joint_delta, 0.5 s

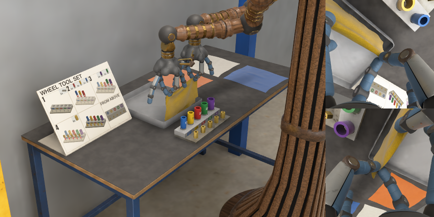R joints 18 47 -93 103 47 -97 100, 479 107 167, 0 0 -100, 96 -28 0, 0, tips 0 -11 174, 115 0 177, 0 7 173, -115 0 177. L joints -63 52 112 122 -47 -94 -70, 479 314 167, 0 0 -100, -100 9 0, 0, tips 0 12 177, 116 0 177, 0 -5 177, -116 0 177. Torso joints 601. Base. Camera -778 1902 1166, 56 -69 -47, -78 -63 0

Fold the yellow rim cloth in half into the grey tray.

R502498498499497503499500t500516489i500500500m500476481r500500500 L498499503497502504502500t500477484i501500499m500533473r500500501 B500500500
